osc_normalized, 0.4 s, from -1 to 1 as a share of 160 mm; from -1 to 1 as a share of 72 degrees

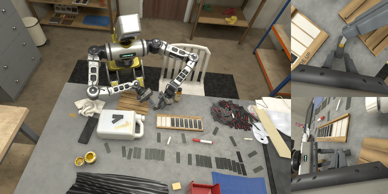R 417 125 761, 58 55 -60, 11 -78 -61, 1. L 412 188 721, 4 -34 -94, -99 -14 0, 33. Base. Camera 1090 -158 1848, -56 18 -81, 25 97 4

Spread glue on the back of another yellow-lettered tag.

[-0.025, 0.148, -0.042, 0.000, -0.003, 0.000, 1.00, 0.001, 0.001, -0.009, -0.007, -0.001, 0.000, 0.92, 0.000, 0.000, 0.000]
